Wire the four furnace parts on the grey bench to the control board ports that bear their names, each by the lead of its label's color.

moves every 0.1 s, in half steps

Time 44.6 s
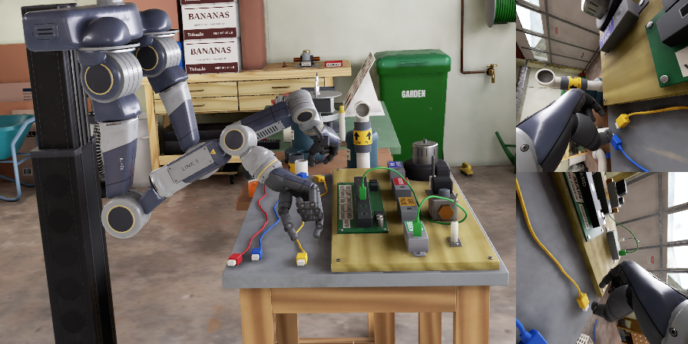C514 R517626614508584446599500514018t515524624i516570625m506544574r490540566l479539560e421620643 L536626766474584548412500453017t515476624i515431625m506456574r490460566l479461560e456614738

R498498499 L499498497
R497498498 L499498497
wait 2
L497498501
hold
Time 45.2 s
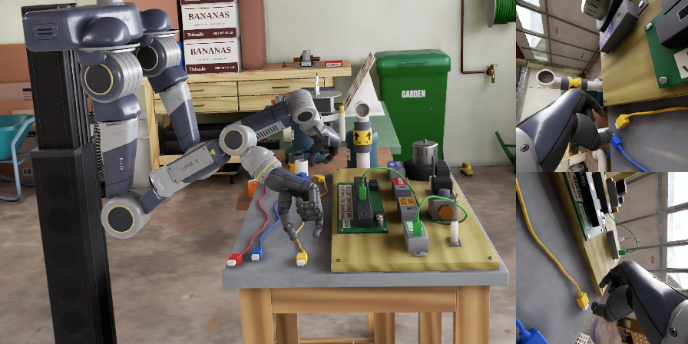C514 R516626613508584446599500514018t515524624i516570625m506544574r490540566l479539560e421620643 L537626766474584548412500453017t515476624i515431625m506456574r490460566l479461560e456614737

L497502498503502502500
L496510495509502504500
L495520494515502506500
L496528492520502509500
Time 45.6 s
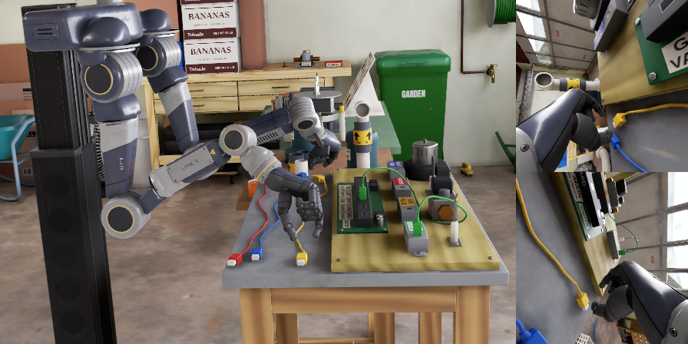C514 R516626613508584446599500514018t515524624i516570625m506544574r490540566l479539560e421620643 L536629765472578555411500454017t515476624i515431625m506456574r490460566l479461560e455615738

L496532495519502511500
L497528498513502506500
L497520498506502502500
L494512498502500501500
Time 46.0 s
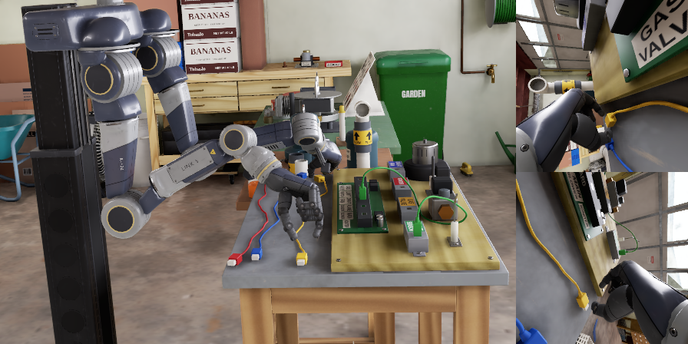C514 R516626613508584446599500514018t515524624i516570625m506544574r490540566l479539560e421620643 L535634764469572562411500455017t515476624i515431625m506456574r490460566l479461560e454615738

L492508497
L487506494
L483504493
L483506493
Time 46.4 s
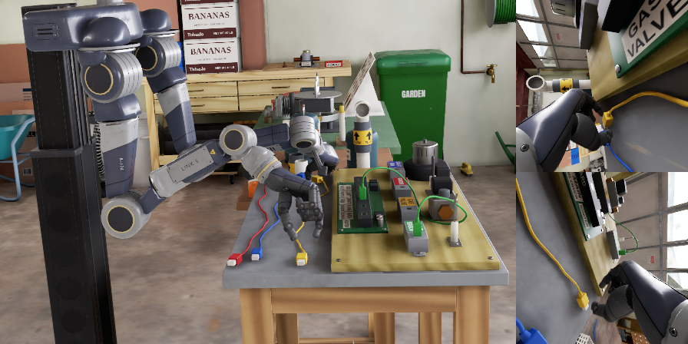C514 R516626613508584446599500514018t515524624i516570625m506544574r490540566l479539560e421620643 L533636763469572562411500455017t515476624i515430625m506456574r490460566l479461560e452616738

L486504495
L491500496
L496494499
L499482502
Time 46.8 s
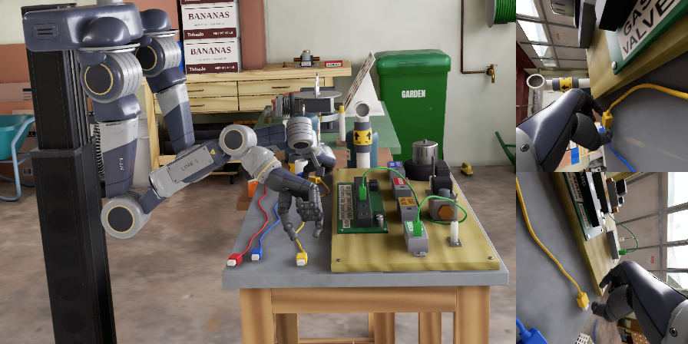C514 R516626613508584446599500514018t515524624i516570625m506544574r490540566l479539560e421620643 L532635762469572562411500455017t515476624i515430625m506456574r490460566l479461560e451616738

L501474503
L501472503
L500478500
hold
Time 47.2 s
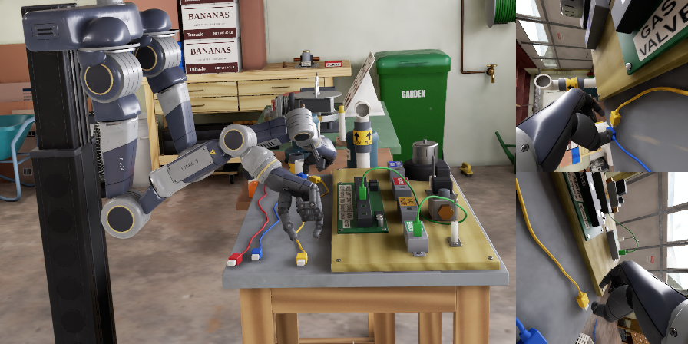C514 R516626613508584446599500514018t515524624i516570625m506544574r490540566l479539560e421620643 L532631763469572562411500455017t515476624i515430625m506456574r490460566l479461560e452616738

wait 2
L499498502
hold
R498502499496504499500 L501502503503494502500
R495504497490510500500 L503506502507486505500
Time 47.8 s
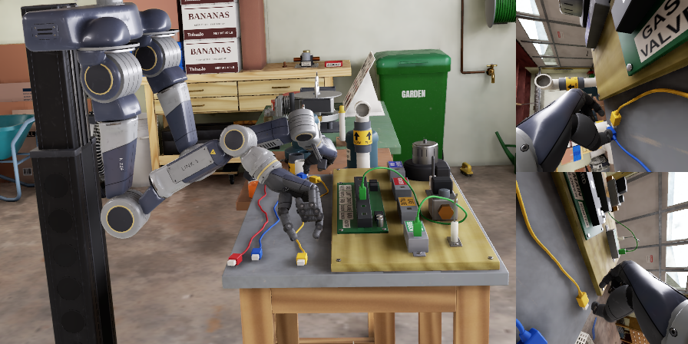C514 R516627613506582444599500512018t515524624i516570625m506544574r490540566l479539560e421620643 L532631763466571562412500452017t515476624i515430625m506456574r490460566l479461560e453615737

R493508495484516501500 L508508503508480506500
R495512494480520501500 L509510504511476505500
R496514495476520500500 L507514505511476505500
R497516498476520500500 L504518505508482506500
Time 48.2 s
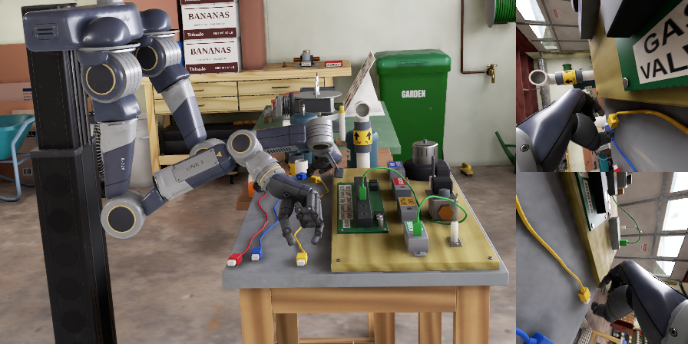C514 R515629611497572431600502497018t515524624i516570625m506544574r490540566l479539560e420620643 L534634763452564560422500438017t515476624i515430625m506456574r490460566l479461560e461612734

R496516499478520500500 L501522503505490503500
R496516499478520500500 L499524502
R497522501483516500500 L498516499
R500526500486512500500 L498508499
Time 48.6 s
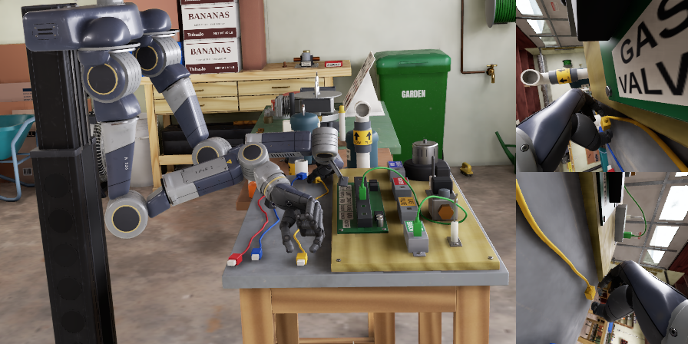C514 R515633611487562423599500484018t515524624i516570625m506544574r490540566l479539560e421620643 L534638764450563560424500436017t515476624i515430625m506456574r490460566l479461560e463610734

R500526500
R497522501497502501500 Lt500500501
R497516501 Lt500498500i500503499
R500508500 Lt501494499i501507499m500500497r500500498l500500498
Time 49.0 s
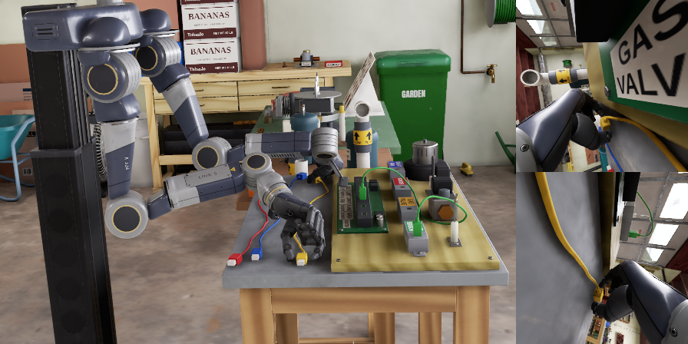C514 R515638611485560421598500482018t515524624i516570625m506544574r490540566l479539560e421620643 L534638763450563560423500436016t514475624i515432625m506456574r490460566l479461560e463610734

R500504500 Lt501496499i500504499r500500497l500500497
Ri499500500 Lm500500497
Lm500500497r500500497l500500497
Lr500499498l500499498
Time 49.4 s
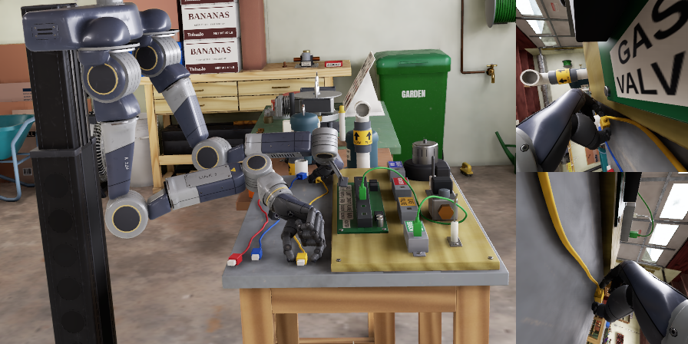C514 R515638611486560421598500482018t514524624i515569625m506544574r490540566l479539560e421620643 L534638763450563560423500436011t515471623i515435624m506456570r490460562l479461556e463610734

L499500502t501501501i500499501
Rt501501500
Lt501502501i500498501m500500501r500500501l501500501
Ri500500501 L498502503m500500502r500500502
Rt502501500 Li500498500l500500502
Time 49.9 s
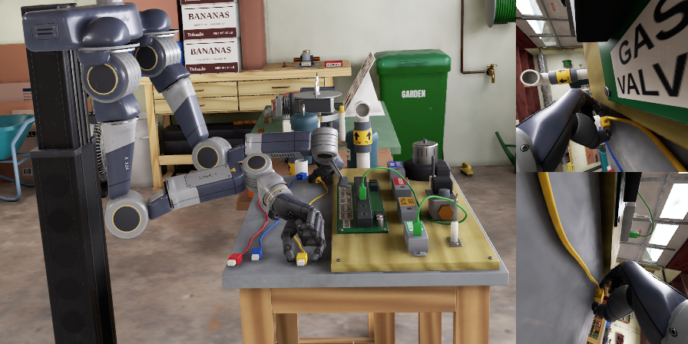C514 R515638611485560421598500482017t514524624i515569625m506544574r490540566l479539560e421620643 L534638764450563560423500436012t515472624i515434625m507457570r490459562l479460556e463610734

Lt501502500m500500502
Li500498500r500500501
Lm500500502r500500501l500501501
R497500501t501505500i501493500 Lt501495500i500505500
L499500502t501489498i501511498m500500499r500500499l501500499
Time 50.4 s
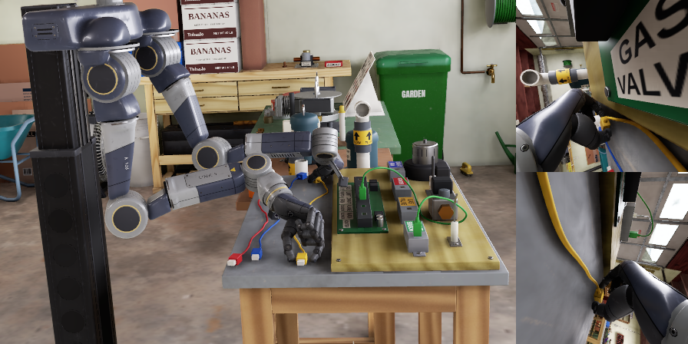C514 R515638611486560421598500482014t515526624i515567626m506544574r490540566l479539560e421620643 L534638764450563560423500436011t514472624i515435625m507457572r490459564l478461558e463610734

R498498499t500505500i500491499 Lt502482495i502517495m500500497r500500497l501499497
Rt500505500i501491499 Lt502484495i503516495
Rt500504500i501492499 Lt502487496i502514496m500500497r500500497l500500498
Rt501503499i501495499 Lt502486496i503515495m500500497r500500497l500500498
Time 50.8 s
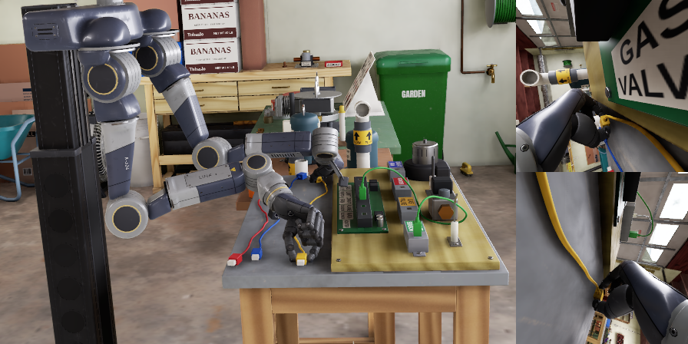C514 R515638611486560421598500482008t515529625i516561626m506544574r490540566l479539560e421620643 L534638764450563560423500436006t515468623i515438625m507457569r490459560l479460555e463610734

Rt501510497i501489496m500500498r500500498l500501498 Lm500500497l500500498
Rt502517494i503483493m501500497r500500497l500500497 Lt501488496i502513495m500500497r499499497l500499498
Ri502485494 L497500501t502486496i502515495m500500497l500499498
R499496502t501509498i501494498m500500497r500500497l501500497 L497498501m500500497l500499498
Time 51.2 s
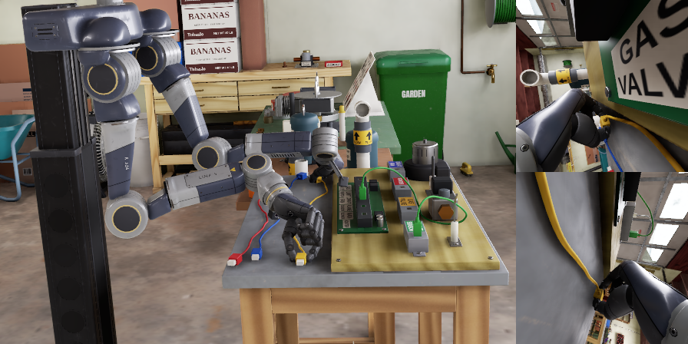C514 R515638611485560421598500482007t515530624i516560625m507544572r490540563l479539557e421620643 L534638764450563560423500436006t515468624i515438624m507456565r490459557l478459552e463611734

R499492502i501493498m500500497r500500497 L497492501t501491497i501509497m500499498r500499498
R499482502502502497500t500507498m500500497l501501498 L497482501498498496500t501496499i501505499m500499498l500499499
R500470500507506493500m500500497r500500497l500500498 L497470501496496492500m500499499r500499499e501498491
R500460500511510488500 L497460501492494487500
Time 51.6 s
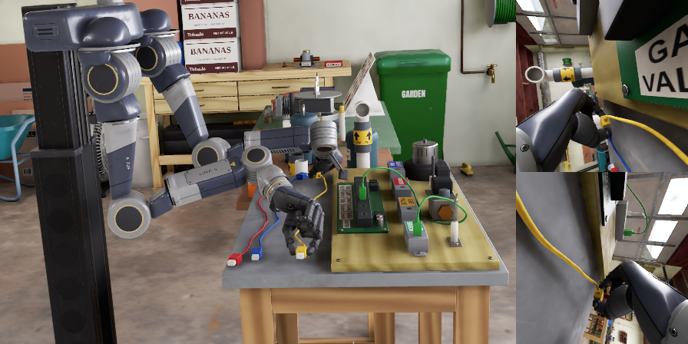C514 R515633611485563424598497479008t515530624i516560626m507544568r490540560l479540554e422620642 L534633764451566557425502434008t515469624i516438625m507455563r490458556l478458551e463611733

R502454501514514483500m500500497r500501497l500500498 L498454499491492482500t500493498i501507498r500499500
R504448501518516481500 L498452496490490476500
R506448502520518478500t501508498m500500497l500501498 L498452496486490474500
R508450503521518476500m500500497r499501498 L498452496485488473500
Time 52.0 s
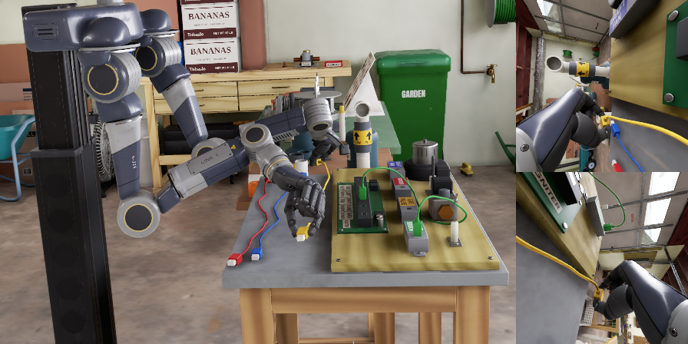C514 R516623612487575436593486466008t515530624i516560626m507544565r490541558l479540552e428620642 L534624763461579547431509428007t515469624i516438625m507455563r490457556l478458551e463610733

R509452504521518476500 L497452493486488474500
R514452505520520478500 L500452490486488474500
R515452506520520478500m500501499r500502499l500501500 L501454488486488474500
R517454507523518477500 L499456487486488474500
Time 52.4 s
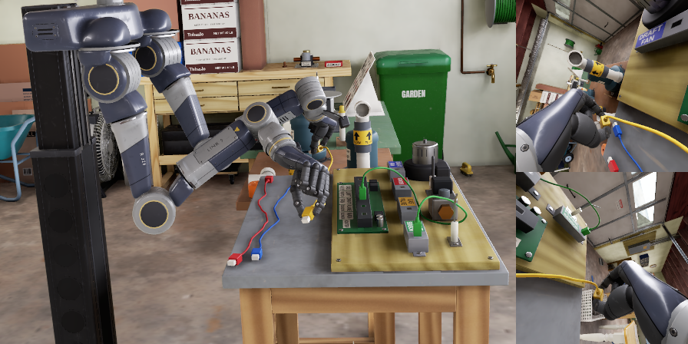C514 R520613613493586450584477450008t515530624i516560626m507545563r490542556l478541551e436618641 L535614760475590535440514421007t515469624i516438625m507455563r490457556l478458551e464609731

R519458508523518477500e544486489 L499456484486488474500
R522460510520518478500 L501458481485488473500
R525462510520520478500 L502460480485488473500
R528466512521520476500 L501462477486488474500
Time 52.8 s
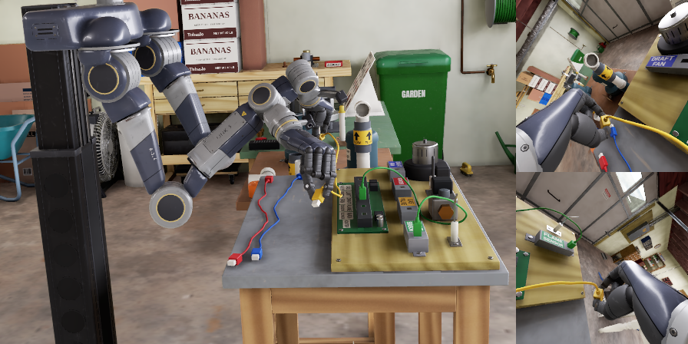C514 R526605616503594466571474435008t515530624i516560626m507545563r490543556l478541551e446615640 L536606755491597524451516415007t515469624i516438625m507455563r490457556l478458551e466608729

R530470513521518476500 L504466473486488474500
R531472514520518478500 L504470469488488472500e500492478
R533474515520518478500 L504474469488488472500e494492469
R535478517521518476500 L507478466486488474500e491492467
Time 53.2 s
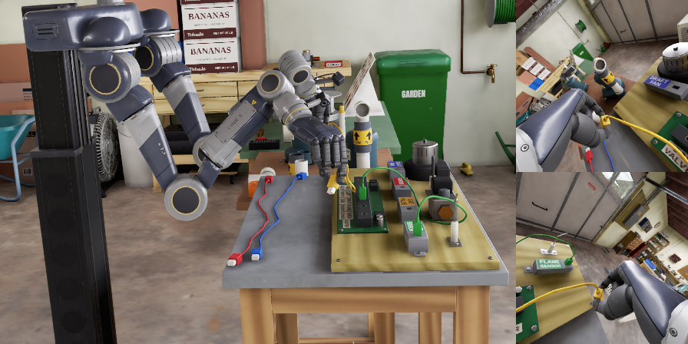C514 R534600620516597480556474422008t515530624i516560626m507545563r490543556l478541551e454612641 L539600748510598514462517409007t515469624i516438625m507455563r490457556l478458551e465606724

R535482517521518476500 L506484463486488474500
R536486518521518476500 L509490462486490474500
R536488518521518476500 L510498464485490473500
R536490518521518476500 L510506464485488473500
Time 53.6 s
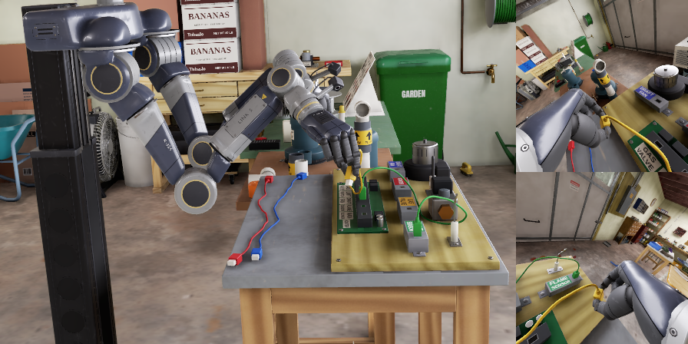C514 R543597624531595492540479411008t515530624i516560626m507545563r490543556l478541551e459609643 L542598739529595505473513405007t515469624i516438625m507455563r490457556l478458551e463606720

R538492519520520478500 L510514464485488473500
R537496520520520478500 L511520466486488474500
R537496520521518476500 L512528472486488474500
R540498520521518476500 L511534476485490473500
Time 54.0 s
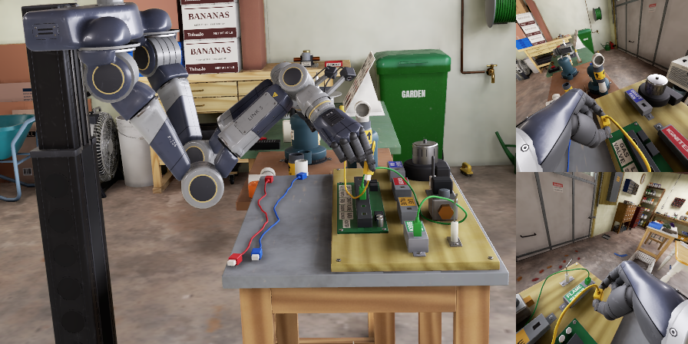C514 R552596628547588502524489404008t515530624i516560626m507545563r490543556l478541551e463606646 L546603732548588499484508402007t515469624i516438625m507455563r490457556l478458551e457609721

R540500520520518478500 L511538481485490473500
R541504521517516478500 L513540485488490475500
R543506522515514481500 L513544487489490480500
R537504520511508488500 L510540492492494487500
